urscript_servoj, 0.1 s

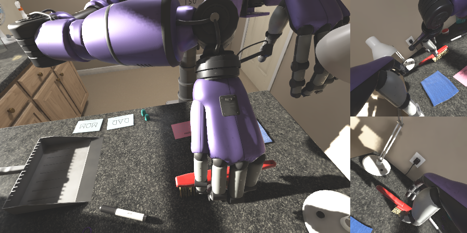R joints 99 21 -86 93 58 -86 71, 865 -71 1003, 0 -6 -100, 100 -1 0, 64, tips 26 36 218, 37 127 220, 7 127 220, -22 128 213, -48 131 191. L joints 108 38 -76 125 73 -100 83, 644 162 1132, 0 0 -100, -100 0 0, 168, tips 26 19 216, 37 -182 218, 7 -183 219, -22 -184 213, -49 -181 180. Torso joints 393. Camera 1068 -201 1423, -71 5 -70, 14 99 -7
servoj([1.7270, 0.3737, -1.5060, 1.6184, 1.0072, -1.4991, 1.2375]) # right
rq_move(158) # right
set_thumb([0.026, 0.036, 0.218]) # right
set_index([0.037, 0.127, 0.220]) # right
set_middle([0.007, 0.127, 0.220]) # right
set_ring([-0.022, 0.128, 0.213]) # right
set_little([-0.048, 0.131, 0.191]) # right
servoj([1.8773, 0.6695, -1.3268, 2.1837, 1.2752, -1.7369, 1.4483]) # left
rq_move(0) # left
set_thumb([0.026, 0.019, 0.216]) # left
set_index([0.037, -0.182, 0.218]) # left
set_middle([0.007, -0.183, 0.219]) # left
set_ring([-0.022, -0.184, 0.213]) # left
set_little([-0.049, -0.181, 0.180]) # left
set_torso([0.393])

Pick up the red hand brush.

servoj([1.7042, 0.3769, -1.5289, 1.6275, 0.9822, -1.4740, 1.2598]) # right
set_thumb([0.026, 0.037, 0.217]) # right
set_index([0.037, 0.127, 0.219]) # right
servoj([1.8745, 0.6697, -1.3287, 2.1843, 1.2735, -1.7354, 1.4486]) # left
set_torso([0.395])
